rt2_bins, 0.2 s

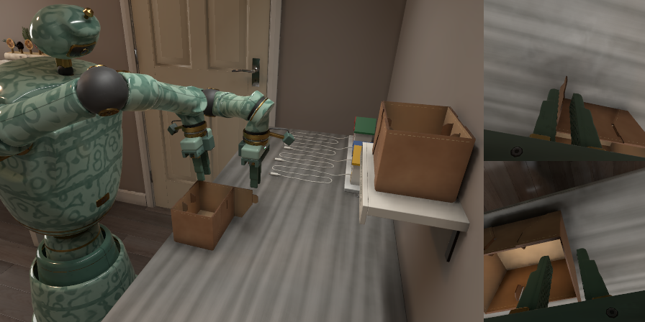R 469 80 133, 16 -1 -99, 1 100 -1, 30. L 625 81 135, 1 1 -100, -1 -100 -1, 15. Base. Camera 850 -725 606, -28 85 -44, 95 32 1

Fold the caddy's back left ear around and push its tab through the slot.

0 129 129 117 128 128 129 184 128 128 128 128 128 128 221 128 128 128
